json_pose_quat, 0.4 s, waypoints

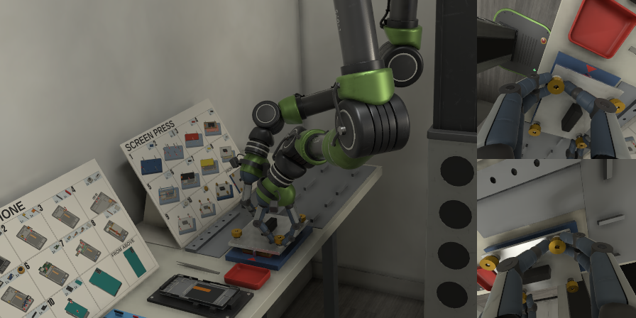R 394 -4 865, -1 -1 -100, -20 -98 2, 15, tips 0 -17 144, 12 14 146, -12 16 146. L 278 118 865, -2 1 -100, 95 30 -1, 15, tips 0 18 145, 12 -15 146, -12 -14 146. Base. Camera -354 1346 1599, 47 -80 -36, -87 -48 -8
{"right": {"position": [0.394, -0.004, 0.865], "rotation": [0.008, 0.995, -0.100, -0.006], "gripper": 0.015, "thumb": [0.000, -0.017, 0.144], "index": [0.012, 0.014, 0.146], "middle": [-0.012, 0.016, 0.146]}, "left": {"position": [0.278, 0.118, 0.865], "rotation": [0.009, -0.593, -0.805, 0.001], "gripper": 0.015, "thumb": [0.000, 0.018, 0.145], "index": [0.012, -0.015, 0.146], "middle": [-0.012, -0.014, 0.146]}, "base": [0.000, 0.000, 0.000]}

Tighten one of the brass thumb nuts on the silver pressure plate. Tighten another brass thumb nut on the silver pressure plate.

{"right": {"position": [0.392, -0.005, 0.866], "rotation": [0.002, 0.918, -0.396, -0.001], "gripper": 0.000, "thumb": [0.000, -0.005, 0.140], "index": [0.012, 0.005, 0.143], "middle": [-0.012, 0.005, 0.142]}, "left": {"position": [0.277, 0.117, 0.867], "rotation": [0.003, -0.810, -0.587, 0.001], "gripper": 0.001, "thumb": [0.000, 0.005, 0.140], "index": [0.012, -0.006, 0.142], "middle": [-0.012, -0.006, 0.143]}}
